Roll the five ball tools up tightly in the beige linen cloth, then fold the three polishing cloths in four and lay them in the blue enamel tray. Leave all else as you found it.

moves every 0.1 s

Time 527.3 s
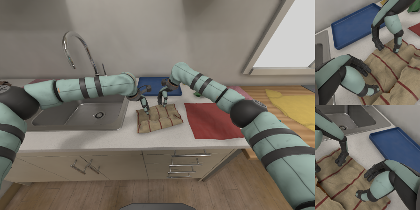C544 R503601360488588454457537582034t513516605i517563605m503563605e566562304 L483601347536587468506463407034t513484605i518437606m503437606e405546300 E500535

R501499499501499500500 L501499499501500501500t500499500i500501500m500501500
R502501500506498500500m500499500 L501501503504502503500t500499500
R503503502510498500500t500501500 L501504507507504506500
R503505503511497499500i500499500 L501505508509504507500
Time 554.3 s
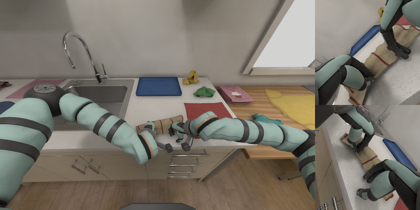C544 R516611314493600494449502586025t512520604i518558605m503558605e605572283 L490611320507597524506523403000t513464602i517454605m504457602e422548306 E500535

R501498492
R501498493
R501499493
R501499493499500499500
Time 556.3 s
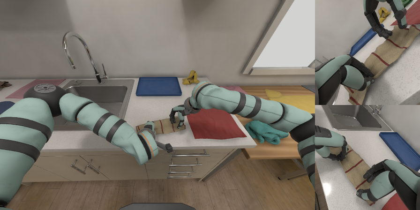C544 R517599326489595469454523586029t512519604i518560605m503560605e601561289 L490611320507597524506523403000t513464602i517454605m504457602e422548306 E500535

R499493513495502499500
R499495507
hold
hold
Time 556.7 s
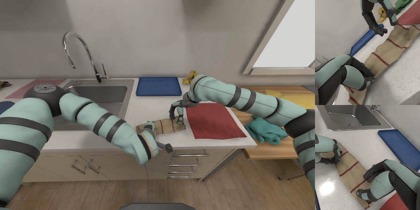C544 R517598329490593465455527585029t512519604i518560605m503560605e598559291 L490611320507597524506523403000t513464602i517454605m504457602e422548306 E500535

hold
R507501498501499499500
R514504498502498497500t501501500
R516506497502498496500t501500500 L500499499
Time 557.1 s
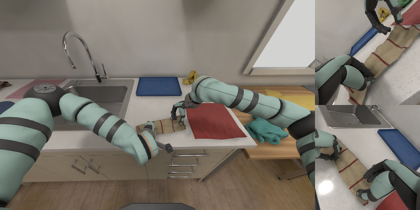C544 R521599329492594466455527585029t512519604i518560605m503560605e601560289 L490611320507597524506523403000t513464602i517454605m504457602e422548306 E500535

R516506497502498497500i500501500m500501500
R515505497502497497500i500499500m500500501
R514505497502497496500
R509505498
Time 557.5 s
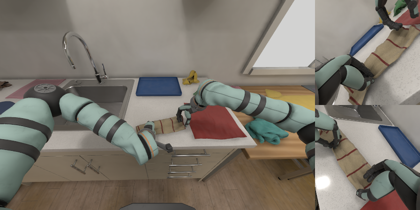C544 R528602328498595469453526584029t513519604i518560605m503560606e604560286 L490611320507597524506523403000t513464602i517454605m504457602e422548306 E500535

R503506498
R501506497
R500505497
R500505498
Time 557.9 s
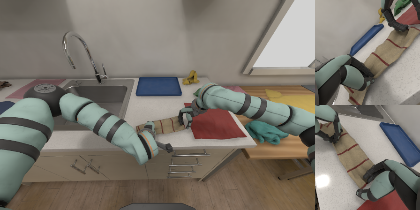C544 R529605328499595469453527584028t513519604i518559605m503560606e605561285 L490611320507597524506523403000t513464602i517454605m504457602e422548306 E500535

R500505498
R501504496
R501502494
R501501493
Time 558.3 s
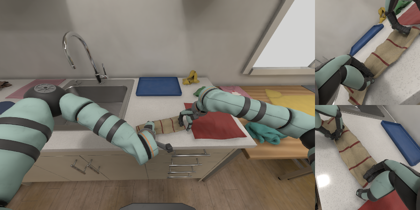C544 R529607326499595469453527584028t513519604i518559605m503560606e606563284 L490611320507597524506523403000t513464602i517454605m504457602e422548306 E500535

R500501492
R500501492
R500501493
R499500492
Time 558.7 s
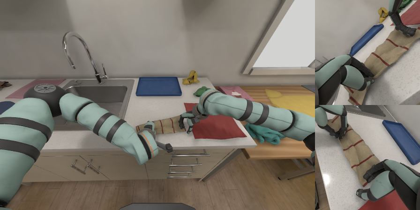C544 R530609323499595469453527584028t513519604i518559605m503560606e607563283 L490611320507597524506523403000t513464602i517454605m504457602e422548306 E500535

R497500491
R495500491
R495500491
R493499494e497506502
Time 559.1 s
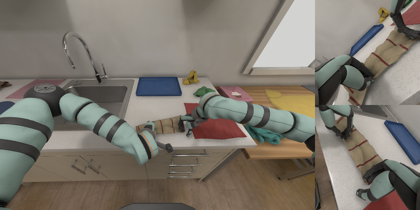C544 R528609320499595469453527584028t513519604i518559605m503560606e608563282 L490611320507597524506523403000t513464602i517454605m504457602e422548306 E500535

R492499496
R491499497
R490498496
R491498496
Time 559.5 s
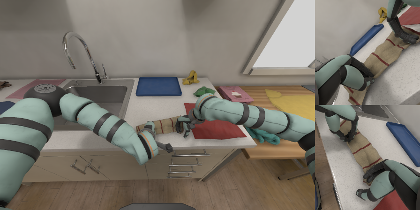C544 R525609318499595469453527584028t513519604i518559605m503560606e605565284 L490611320507597524506523403000t513464602i517454605m504457602e422548306 E500535

R491499497
R491499497
R491498497
hold
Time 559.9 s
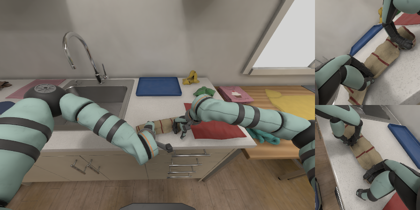C544 R521609317499595469453527584028t513519604i518559605m503560606e603565287 L490611320507597524506523403000t513464602i517454605m504457602e422548306 E500535

R498499498
hold
hold
R503498500
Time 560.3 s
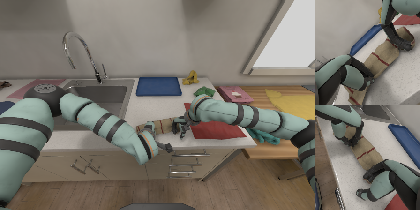C544 R520610317499595469453527584028t513519604i518559605m503560606e603565287 L490611320507597524506523403000t513464602i517454605m504457602e422548306 E500535

R506498501
R507499501
R508499500
R508499500
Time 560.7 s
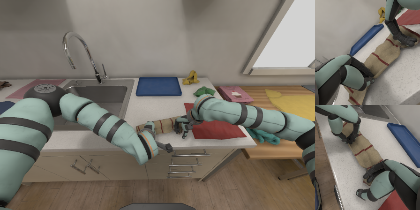C544 R523609318499595469453527584028t513519604i518559605m503560606e605565285 L490611320507597524506523403000t513464602i517454605m504457602e422548306 E500535

R507499501
R507498501
R507498500
R506499500
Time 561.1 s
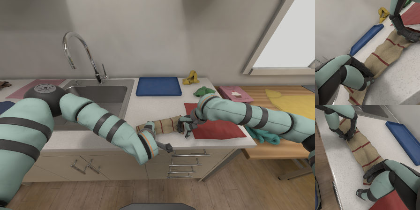C544 R527609318499595469453527584028t513519604i518559605m503560606e607564283 L490611320507597524506523403000t513464602i517454605m504457602e422548306 E500535

R507499499
R507499499
R506499499
R506498499
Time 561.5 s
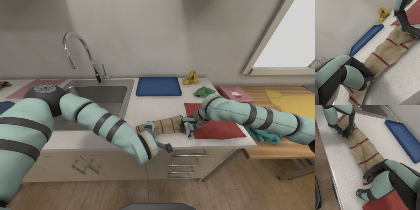C544 R530610319499595469453527584028t513519604i518559605m503560606e609564281 L490611320507597524506523403000t513464602i517454605m504457602e422548306 E500535

R506498498
R506499498
R506499499
R504499499
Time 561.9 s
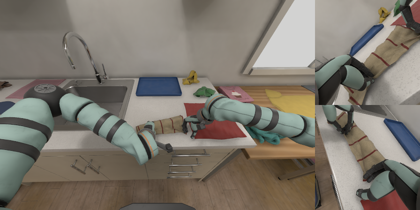C544 R533610318499595469453527584028t513519604i518559605m503560606e611563278 L490611320507597524506523403000t513464602i517454605m504457602e422548306 E500535

hold
hold
hold
R498494499
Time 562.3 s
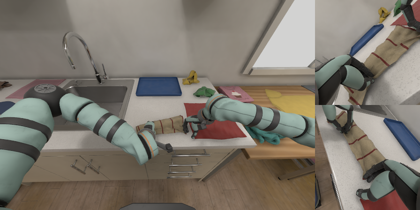C544 R534610318499595469453527584028t513519604i518559605m503560606e612563278 L490611320507597524506523403000t513464602i517454605m504457602e422548306 E500535

R498490499
R498490500
R496491501i500501500m500499499
R487492503t500504499i500498500m500497499
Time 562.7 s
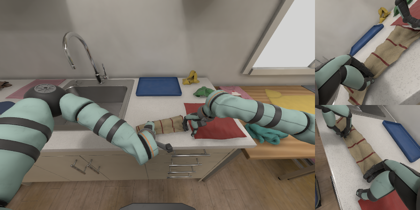C544 R532606319499595469453527584028t513519604i518560605m503559605e611561279 L490611320507597524506523403000t513464602i517454605m504457602e422548306 E500535

R477493506t500502500i500499500m500499500
R473494508t500503500i500498500m500499500
R473494508t500500501
R473494508t500502500i500498500m500499500
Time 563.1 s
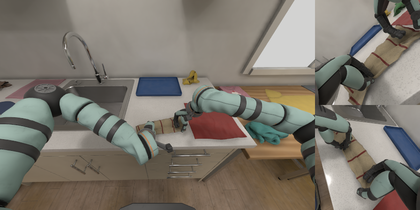C544 R522604322499595469453527584024t513521604i518558605m503558605e603561288 L490611320507597524506523403000t513464602i517454605m504457602e422548306 E500535

R475495507t500499500i500500501
R484499503
R495504499i500501500
R499507498
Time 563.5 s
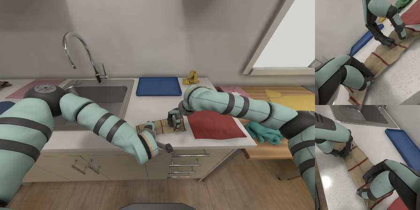C544 R515604324499595469453527584024t513521604i518558606m503558605e597562292 L490611320507597524506523403000t513464602i517454605m504457602e422548306 E500535

R500506498
R500506499
R499506498
R499503497
